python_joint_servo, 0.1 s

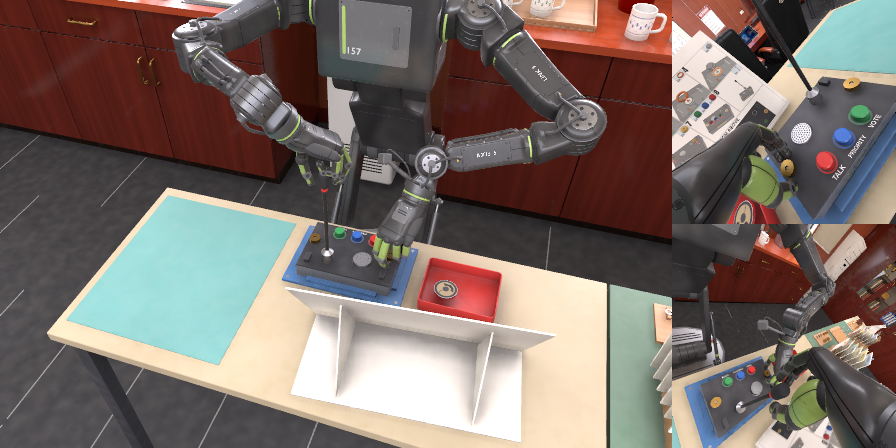R joints 92 17 -84 69 124 -83 -69, 476 9 1081, 0 0 -100, -52 85 0, 29, tips 15 25 125, 24 69 125, 6 69 125, -10 40 66, -22 39 59. L joints 60 52 -90 120 28 -58 64, 428 142 860, 0 0 -100, -94 34 0, 31, tips 15 -24 124, 24 -69 125, 6 -70 125, -10 -40 66, -22 -39 60. Torso joints 470. Base. Camera 1280 328 1789, -68 -25 -69, -32 95 -2
right.servo_j([1.614, 0.291, -1.473, 1.209, 2.170, -1.449, -1.201])
right.gripper.move(0.029)
right.move_thumb(0.015, 0.025, 0.125)
right.move_index(0.024, 0.069, 0.125)
right.move_middle(0.006, 0.069, 0.125)
right.move_ring(-0.010, 0.040, 0.066)
right.move_little(-0.022, 0.039, 0.059)
left.servo_j([1.046, 0.903, -1.575, 2.091, 0.494, -1.020, 1.110])
left.gripper.move(0.031)
left.move_thumb(0.015, -0.024, 0.124)
left.move_index(0.024, -0.069, 0.125)
left.move_middle(0.006, -0.070, 0.125)
left.move_ring(-0.010, -0.040, 0.066)
left.move_little(-0.022, -0.039, 0.060)
torso.move(0.470)
base.move(0.000, 0.000, 0.000)

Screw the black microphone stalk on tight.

right.servo_j([1.627, 0.087, -1.483, 0.905, 2.196, -1.799, -1.692])
right.gripper.move(0.022)
right.move_thumb(0.015, 0.030, 0.125)
right.move_index(0.024, 0.065, 0.125)
right.move_middle(0.006, 0.066, 0.125)
right.move_little(-0.021, 0.039, 0.058)
left.servo_j([1.042, 0.904, -1.576, 2.092, 0.487, -1.019, 1.114])
left.gripper.move(0.029)
left.move_thumb(0.016, -0.026, 0.124)
left.move_middle(0.006, -0.070, 0.126)
left.move_ring(-0.010, -0.041, 0.066)
left.move_little(-0.021, -0.039, 0.060)
torso.move(0.469)
